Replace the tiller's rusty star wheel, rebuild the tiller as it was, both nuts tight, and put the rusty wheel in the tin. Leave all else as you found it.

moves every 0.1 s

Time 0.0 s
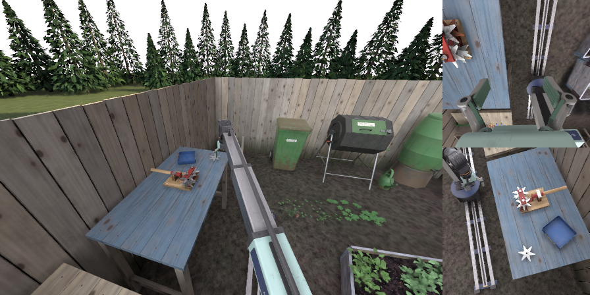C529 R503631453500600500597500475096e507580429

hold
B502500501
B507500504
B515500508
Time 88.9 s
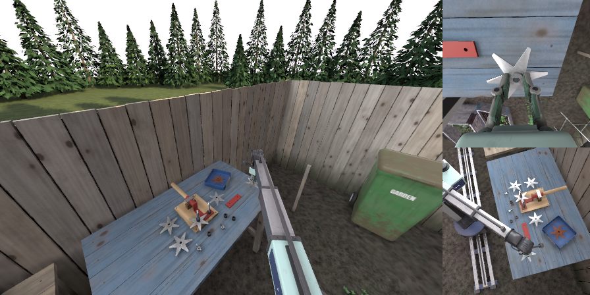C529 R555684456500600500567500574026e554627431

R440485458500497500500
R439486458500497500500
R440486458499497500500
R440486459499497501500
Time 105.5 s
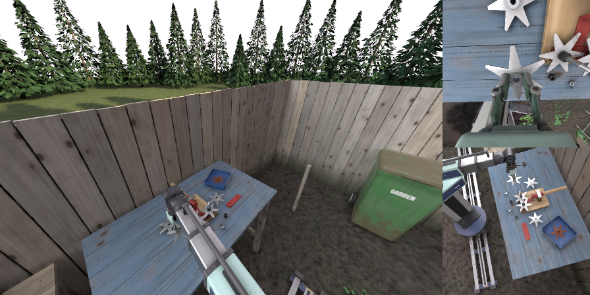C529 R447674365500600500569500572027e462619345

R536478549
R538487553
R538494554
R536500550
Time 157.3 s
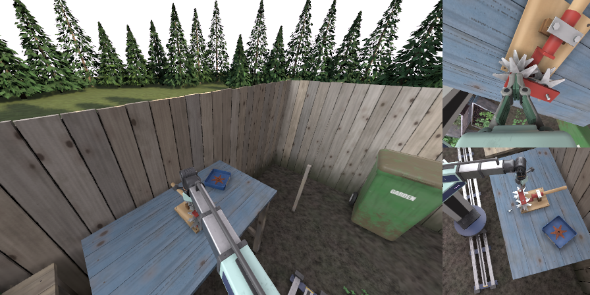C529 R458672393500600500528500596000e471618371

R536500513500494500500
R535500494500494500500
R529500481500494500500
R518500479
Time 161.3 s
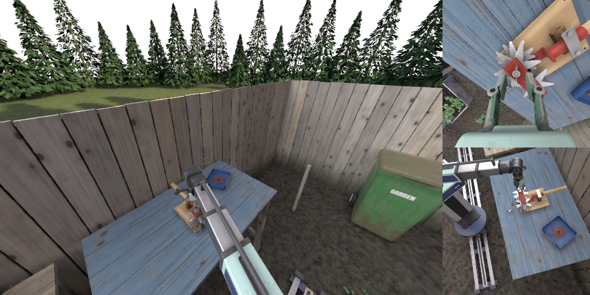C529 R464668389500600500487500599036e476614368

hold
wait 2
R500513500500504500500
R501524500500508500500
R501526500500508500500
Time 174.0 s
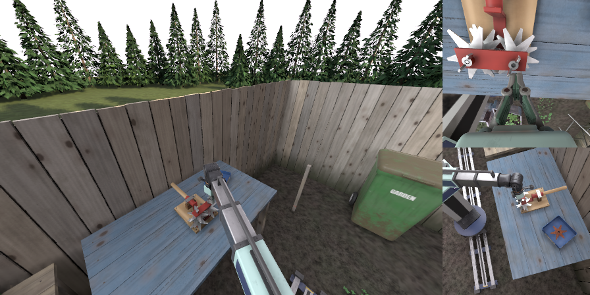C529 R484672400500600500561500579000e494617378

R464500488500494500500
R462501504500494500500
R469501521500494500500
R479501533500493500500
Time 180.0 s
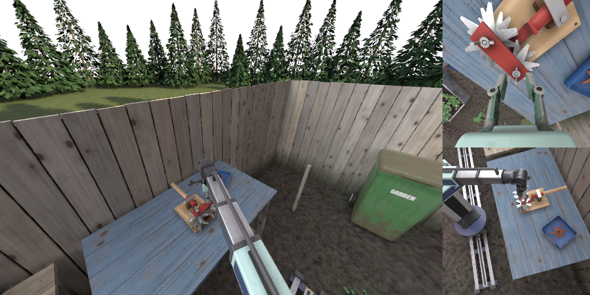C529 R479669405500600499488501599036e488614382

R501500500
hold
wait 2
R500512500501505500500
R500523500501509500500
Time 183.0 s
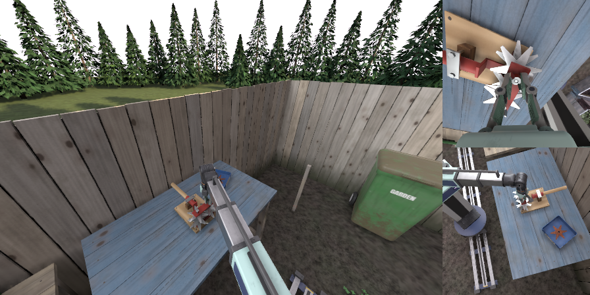C529 R479676405500600500594500465016e488620382

hold
hold
hold
hold
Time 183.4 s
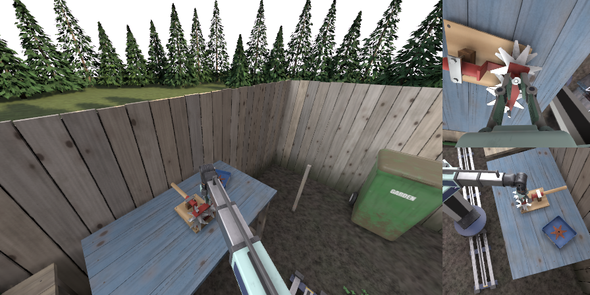C529 R479676405500600500591500459017e488620382

R500500500500504500519
hold
hold
hold
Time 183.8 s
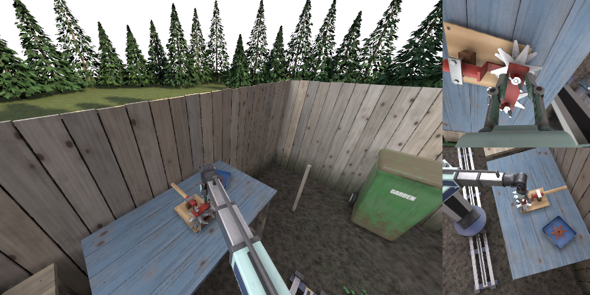C529 R479676405500600500590500457036e488620382

R500496500
R500477499500499500500
R501455497500495500500
R505442488500482500500
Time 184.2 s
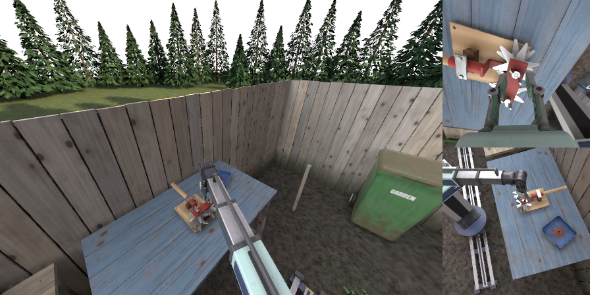C529 R479668404500600500591500459036e488616381

R510443477500467500540
R514454467500454500540
R517466462500446500540
R517474460500442500540
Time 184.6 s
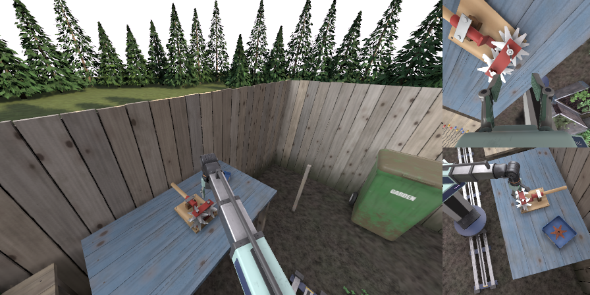C529 R483654395500600500600500504070e492603374

R518479460500441500538
R518480459500441500500
R517482461500443500500
R512487471500458500500
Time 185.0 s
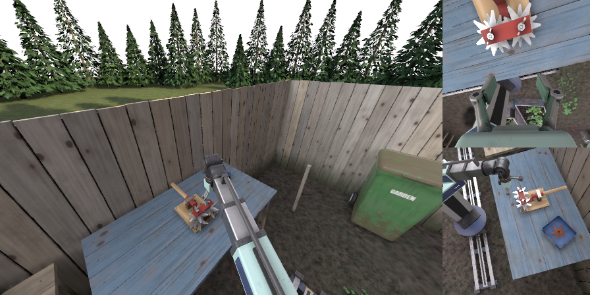C529 R489647383499600500579500561076e497597361

hold
hold
R501499499
hold
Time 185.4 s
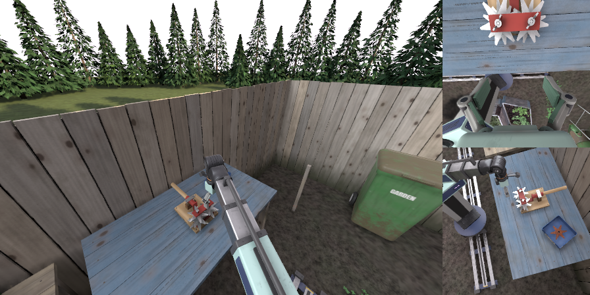C529 R490646380500600500570500572096e499596357

hold
hold
hold
hold
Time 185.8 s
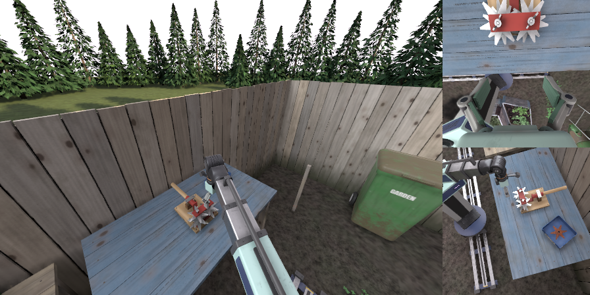C529 R490646380500600500570500572096e499596357

hold
hold
hold
hold
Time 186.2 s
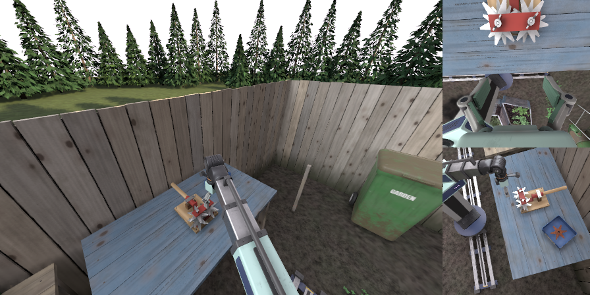C529 R490646380500600500570500572096e499596357

done
